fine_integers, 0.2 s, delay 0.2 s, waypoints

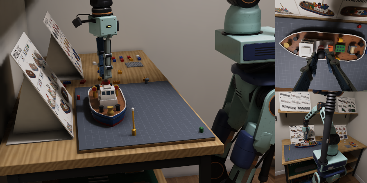R 546 125 969, 0 0 -100, 33 -94 0, 24. Base. Camera 646 1595 1321, -13 -95 -28, -99 15 -4
54578,12526,96912,-30963,-5302,-16,2417,0,0,0

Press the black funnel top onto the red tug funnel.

54593,12545,96164,-30984,-5286,-15,0,-26,-25,0
